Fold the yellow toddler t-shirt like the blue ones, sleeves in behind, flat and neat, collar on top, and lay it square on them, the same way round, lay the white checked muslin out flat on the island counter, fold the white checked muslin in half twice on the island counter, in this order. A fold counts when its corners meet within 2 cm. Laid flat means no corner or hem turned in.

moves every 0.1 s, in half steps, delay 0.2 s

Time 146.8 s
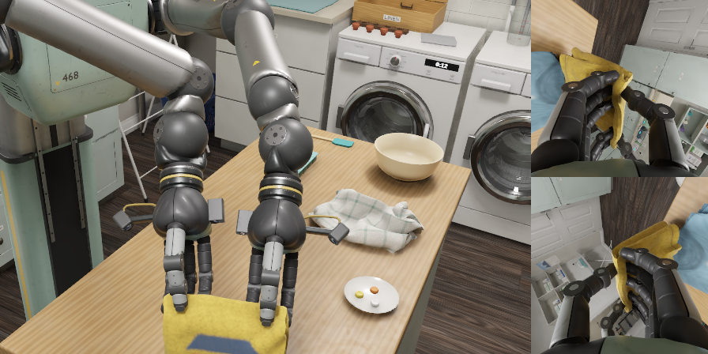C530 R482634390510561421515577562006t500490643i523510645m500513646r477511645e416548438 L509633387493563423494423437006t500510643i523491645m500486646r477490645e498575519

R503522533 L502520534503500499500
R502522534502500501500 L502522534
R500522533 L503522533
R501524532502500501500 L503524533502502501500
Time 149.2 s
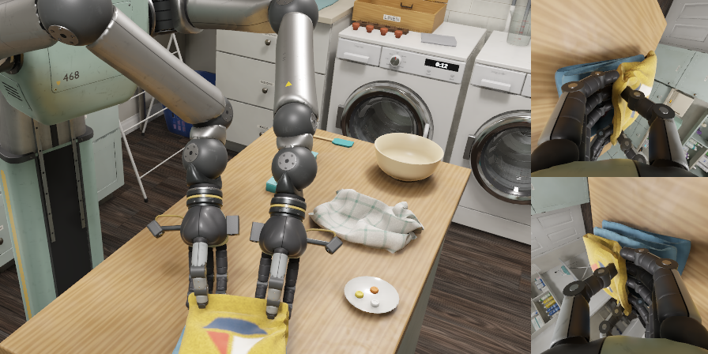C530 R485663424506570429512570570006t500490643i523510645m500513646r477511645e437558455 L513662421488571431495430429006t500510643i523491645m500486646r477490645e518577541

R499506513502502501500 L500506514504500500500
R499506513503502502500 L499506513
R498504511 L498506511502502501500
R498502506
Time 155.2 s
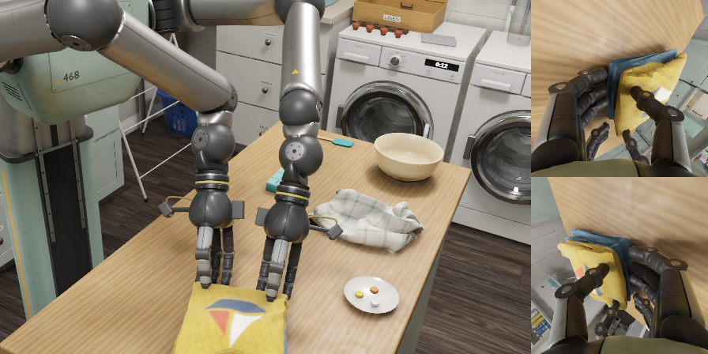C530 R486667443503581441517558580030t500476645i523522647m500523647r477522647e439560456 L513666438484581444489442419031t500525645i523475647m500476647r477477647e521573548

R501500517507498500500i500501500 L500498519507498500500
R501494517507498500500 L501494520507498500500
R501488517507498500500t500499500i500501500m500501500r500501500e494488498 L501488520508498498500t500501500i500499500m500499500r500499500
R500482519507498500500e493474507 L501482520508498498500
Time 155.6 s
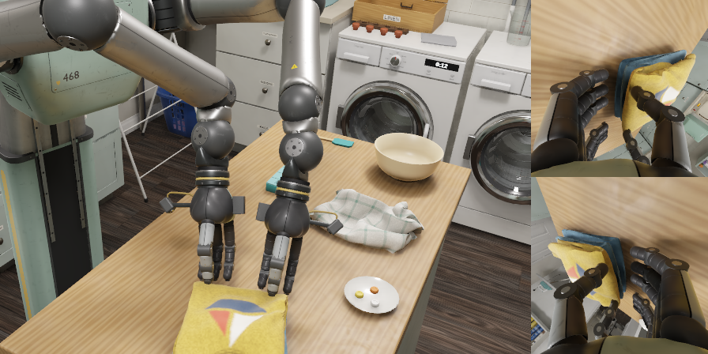C530 R487667447505584446516553583031t500475645i523524647m500524647r477523647e438559454 L514666443485585449490447416031t500525645i523476647m500476647r477476647e521570549

R500476519507498500500e491466513 L499474521507500500500
R498468518507498500500e488468507 L500468522509500501500
R500462519509498501500t500499500i500501500r500501500e485474497 L500464519509498501500
R501460517509498501500e483478494 L500460519508498498500
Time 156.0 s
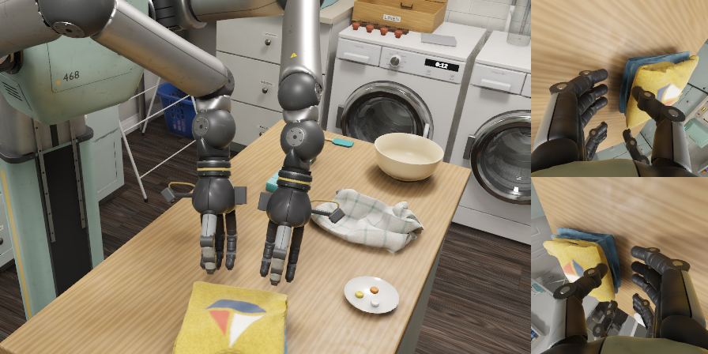C530 R488663451506587451515548586033t500474645i523524647m500525647r477524647e436552456 L515662447486587454490452413033t500526645i523475647m500476647r477475647e521565551

R499464516507498500500e483480496 L500462519507498500500
R498474511506498499500 L500472512504498500500
R498490506
hold
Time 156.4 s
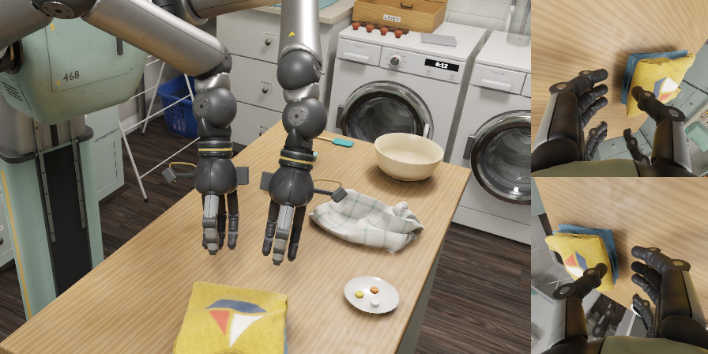C530 R488655454506590456513543589034t500473645i523525647m500525647r477525647e432547456 L516654451487590458491457410033t500526645i523475647m500475647r477475647e520559553

hold
hold
hold
hold
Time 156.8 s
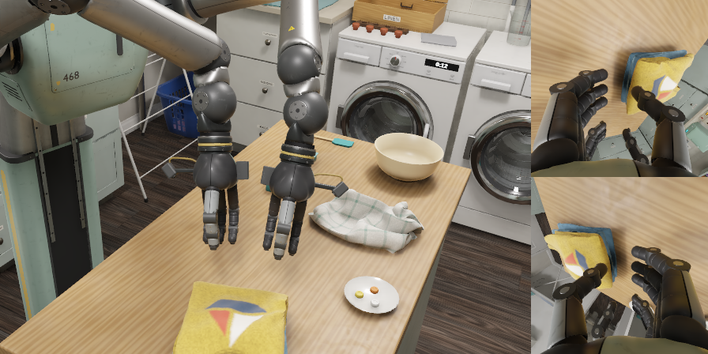C530 R488655455507590457513542590034t500473645i523525647m500525647r477525647e432547456 L516654451487590459492457410033t500526645i523475647m500475647r477475647e520559553

L496498500
L496498500
hold
hold
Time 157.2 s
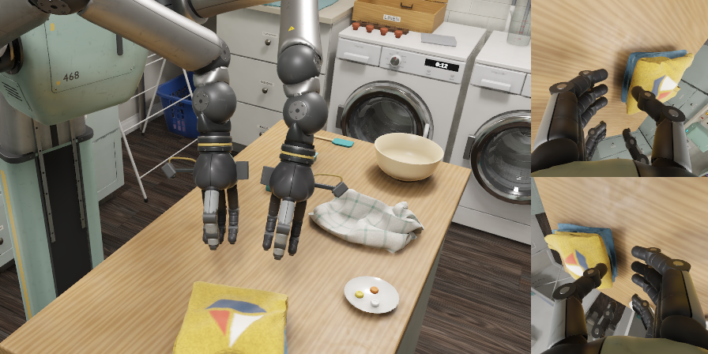C530 R488655455507590457513542590034t500473645i523525647m500525647r477525647e432547456 L515654451487590459491457410033t500526645i523475647m500475647r477475647e519559553

R502490494496500502500 L497494515503496499500
R506482487491500503500 L500492529507492500500t500501500m500499500
R508480484490502505500e513488532 L502490534507490500500i500499500r500499500
R507482478490502505500e512484536 L502490534507490500500
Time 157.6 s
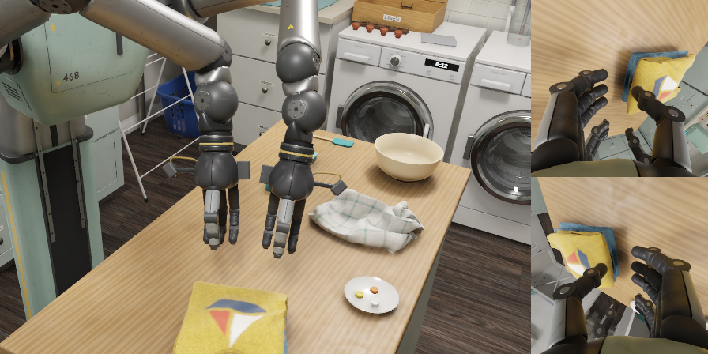C530 R489653453505589454512545588034t500473645i523525647m500525647r477525647e433547457 L516653454488591461494460409033t500526645i523475647m500475647r477475647e520558554

R507484474491500503500e510490528 L502492534507492500500
R507488474491500503500 L501492532507492500500
R502492482 L498494518e504506505
R499496494 L497498505503498499500e512528500
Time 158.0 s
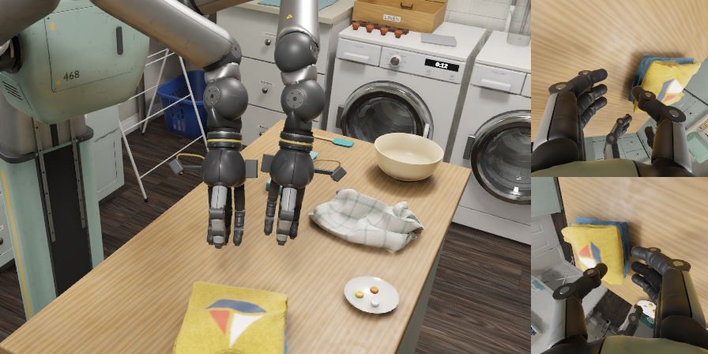C530 R491650448502585447511552585034t500473645i523525647m500525647r477525647e435544464 L517651462491593464501464407035t500527645i523474647m500475647r477475647e520555558

Le516540501
R497498501 Le516540501
R499496494497500501500 L497496508503498499500t500501500m500499500r500499500e512532503
R503494481494500501500 L501494520504494500500
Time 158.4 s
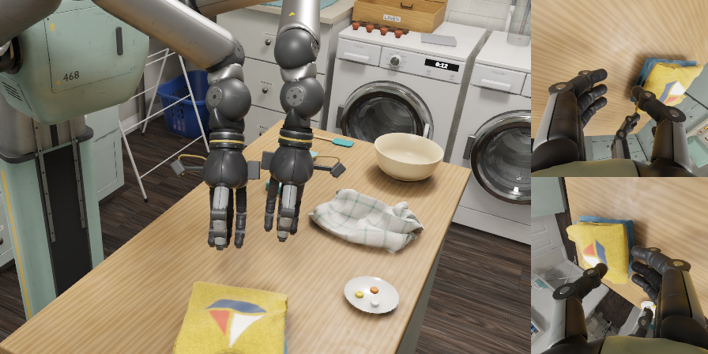C530 R492649447502585447511553584034t500473645i523525647m500525647r477525647e435544464 L517651462491593465501465406035t500527645i523474647m500475647r477474647e523562560

R508492469492500505500 L500492529507492500500
R509492463491500503500 L500490533507490500500
R510496459491500503500 L500492533507490500500i500499500e506504513
R508498451491502503500 L501492532507490500500e510518511
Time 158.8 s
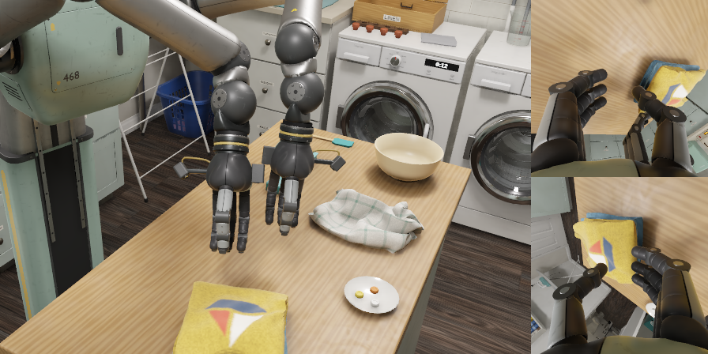C530 R494648441500582442510557581034t500473645i523525647m500525647r477525647e436545466 L517650468493595469507470405036t500528645i523474647m500474647r477474647e525562563

R509500442492502502500 L501492532507490500500t500501500m500499500r500499500e508516510
R512500429492500502500 L501492532507492500500i500499499e503504509
R513500420492500502500 L500492533508492498500
R513500418492500502500e511540476 L500490533510490499500
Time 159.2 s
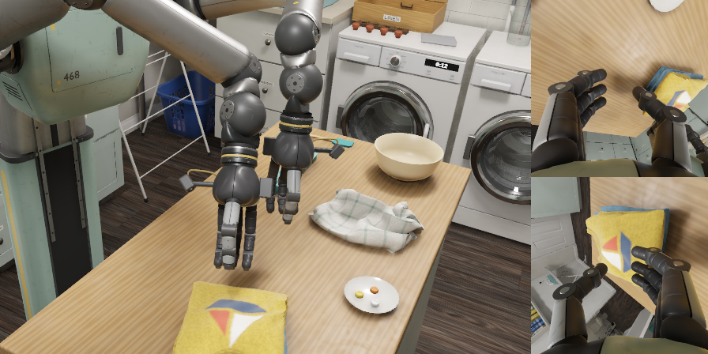C530 R496648427497578437509563577034t500473645i523525647m500525647r477525647e438549465 L519649475495596473514474404037t500528645i523474647m500473647r477473647e526564567

R511500424492502502500e511544476 L501490532509490501500t500501499i500499500
R508502432493502503500e511540486 L501492532507490500500
R507502445491500503500e513538492 L501492532507490500500i500499500m500499499r500499499
R503502462491500503500e513534499 L500490533507490500500t500501500
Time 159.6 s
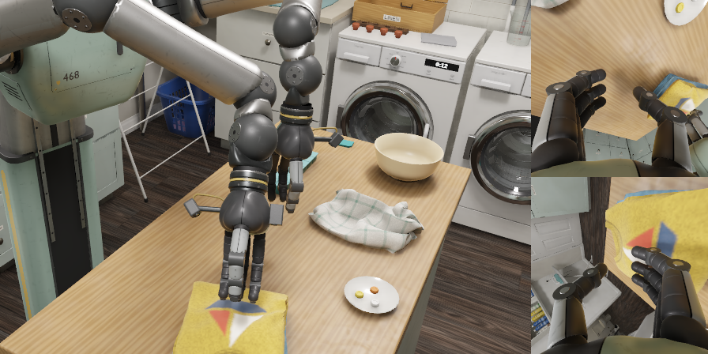C530 R499649410494574433508567574034t500473645i523525647m500525647r477525647e440557461 L519647482497598479521480404038t500529645i523473646m500473647r477473647e527562571

R501504477 L500490533507490500500i500499500m500499500r500499500
R498510492496500500500 L501490532507492500500
R498516499e505526492 L501490532507492500500e492480505
R497524501e506532487 L500492533510490499500e490472505
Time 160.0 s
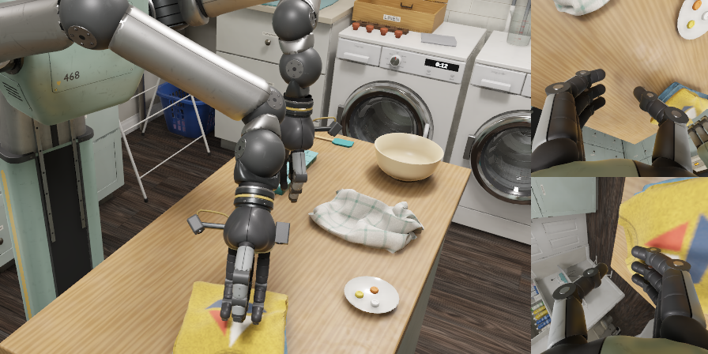C530 R500650404492571430507571570034t500473645i523525647m500525647r477525647e442561460 L520646490498599484528485405040t500529645i523472646m500472647r477472647e527561574

R496526500 L501492532510490499500t500501500i500499500m500499500r500499500e494482506
R497530501 L501492532507490500500e496488507
R497524501 L502492534507490500500e495484508
R496518502 L502490534507490500500t500501500e493482507
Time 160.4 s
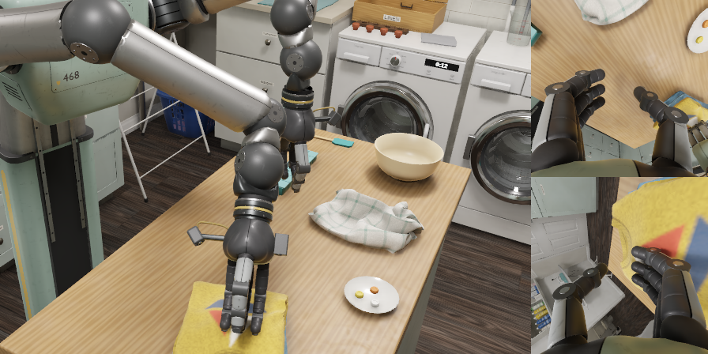C530 R500656404492570429507571570034t500473645i523525647m500525647r477525647e443567459 L521644497500600490535491407041t500530645i523471646m500471647r477471647e525556577

R497508501 L500490533507490500500t500501500i500499500m500499500e494484506
R496504500 L501492532507490500500e492484505
L501492532507490500500e490478505
R496500500 L501492532509492501500e489478502
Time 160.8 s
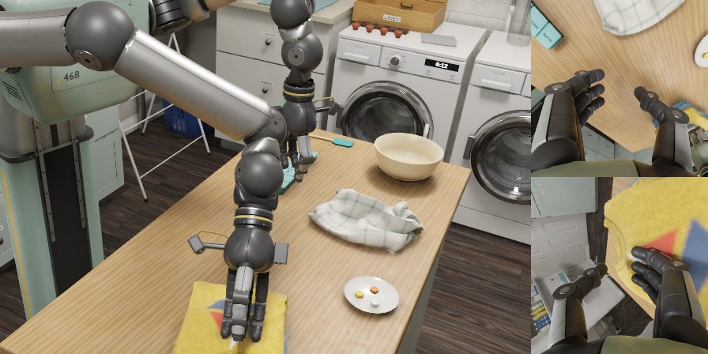C530 R500659404493570429507571570034t500473645i523525647m500525647r477525647e444568459 L522643505500600495543496410043t500531645i523471646m500470647r477471647e524552580

L501492524507492500500
L499496513
hold
hold
